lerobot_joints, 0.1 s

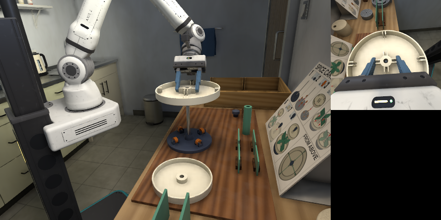R joints 41 25 116 -48 65 -41, 282 -386 222, -60 -37 -71, -52 85 0, 58. Torso joints 528. Base. Camera -226 -860 428, 60 71 -38, 74 -67 -8
{"j1.pos": 40.5, "j2.pos": 25.3, "j3.pos": 115.7, "j4.pos": -47.6, "j5.pos": 65.4, "j6.pos": -41.1, "grip.pos": 52, "t1.pos": 528.3, "forward.pos": 0.0, "left.pos": 0.0, "turn_left.pos": 0.0}

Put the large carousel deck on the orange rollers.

{"j1.pos": 40.5, "j2.pos": 28.3, "j3.pos": 116.5, "j4.pos": -49.0, "j5.pos": 62.9, "j6.pos": -38.0, "grip.pos": 43, "t1.pos": 528.4, "forward.pos": 0.1, "left.pos": 0.0, "turn_left.pos": 0.0}
